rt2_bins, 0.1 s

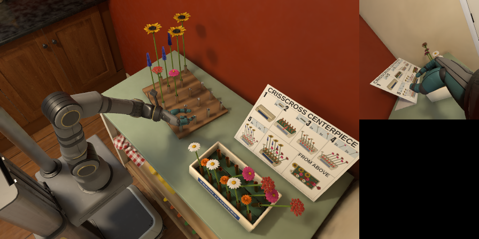R 472 -140 239, 94 -31 -17, -31 -95 1, 12, tips 13 22 105, 13 56 105, 6 37 62. Base. Camera 51 -544 1017, 39 43 -81, 74 -68 -1

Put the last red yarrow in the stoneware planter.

0 125 140 130 123 124 134 220 128 128 128 128 128 128 128 128 128 128 128 128
